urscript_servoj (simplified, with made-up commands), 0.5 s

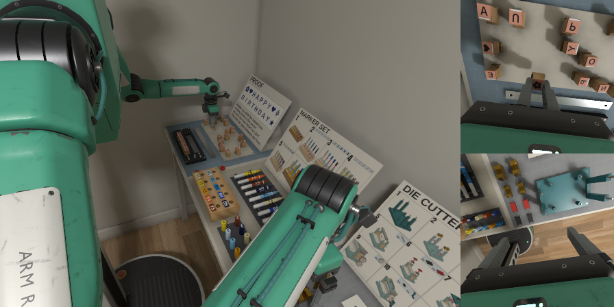R joints -4 60 -5 122 60 -98 31, 405 -423 267, 0 0 -100, 0 -100 0, 110. L joints 10 37 -5 74 37 -84 -6, 510 537 56, 0 1 -100, 0 -100 -1, 19. Torso joints 880. Base. Camera 187 -626 740, 28 76 -59, 94 -34 1
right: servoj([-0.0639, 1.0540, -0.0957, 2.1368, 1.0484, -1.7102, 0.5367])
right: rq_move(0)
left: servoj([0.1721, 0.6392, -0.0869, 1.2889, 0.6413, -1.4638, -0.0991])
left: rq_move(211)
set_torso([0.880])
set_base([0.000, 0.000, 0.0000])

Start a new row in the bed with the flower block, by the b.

right: servoj([-0.0652, 1.0545, -0.0948, 2.1374, 1.0485, -1.7096, 0.5367])
left: servoj([0.0317, 0.7374, -0.1735, 1.5601, 0.7383, -1.4799, -0.4310])
left: rq_move(255)
set_base([0.000, 0.000, 0.0002])
